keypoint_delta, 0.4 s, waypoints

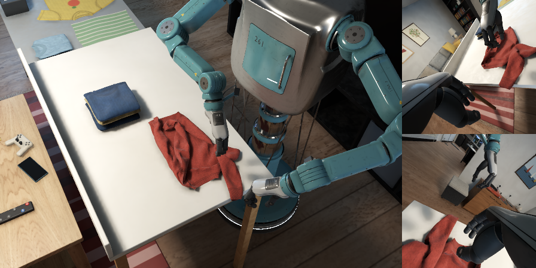R 90 1049 837, 0 100 -2, 16 -2 -99, 30, tips 15 24 124, 21 70 126, 4 69 125. L 205 1018 605, 0 100 0, 98 0 -19, 22, tips 15 -28 124, 21 -65 126, 4 -65 125. Base. Camera 1171, 2 76 65, 100 -3 0

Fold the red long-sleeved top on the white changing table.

R542538433493499507509501502t500499500i500499500m500501500 L562498468502501490499501512t500501500i500499500m500499500 B500500500
